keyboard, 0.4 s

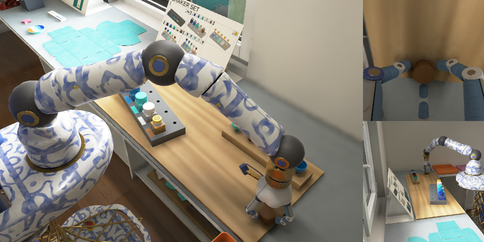R 217 760 429, 1 100 0, 95 -1 31, 53, tips 0 -34 147, 30 18 146, -29 17 146. Base. Camera 798, -2 69 72, 100 2 0

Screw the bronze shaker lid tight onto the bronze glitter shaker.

> x19 thumb 0 10 1 index -7 -4 0 middle 7 -4 0
